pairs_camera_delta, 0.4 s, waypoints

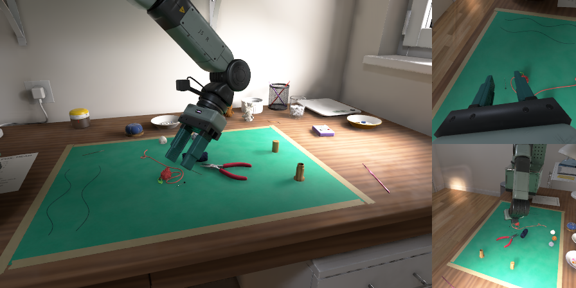R -78 33 598, -49 85 -17, -70 -27 65, 44. Camera 327, -1 -92 -40

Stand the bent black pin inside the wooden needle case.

position x=+3 y=+14 z=+6 rotation rx=-0.2 ry=-0.3 rz=+0.1
